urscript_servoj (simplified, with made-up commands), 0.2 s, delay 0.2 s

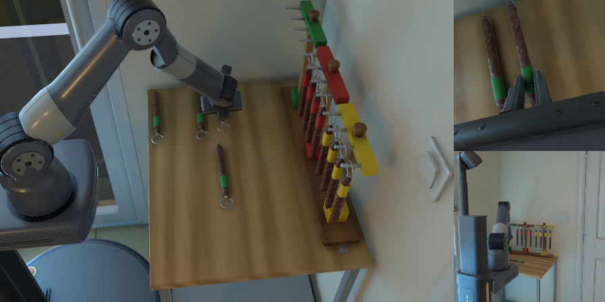R joints -23 59 80 51 37 70, 521 314 42, 3 53 -85, 100 3 5, 17. Torso joints 536. Base. Camera 412 -746 1078, 8 65 -75, 99 -11 1
servoj([-0.4068, 1.0263, 1.3987, 0.8947, 0.6496, 1.2187])
rq_move(215)
set_torso([0.536])
set_base([0.000, 0.000, 0.0000])

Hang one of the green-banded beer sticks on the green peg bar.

servoj([-0.4611, 0.9452, 1.3580, 0.5469, 0.6327, 1.3501])
rq_move(220)
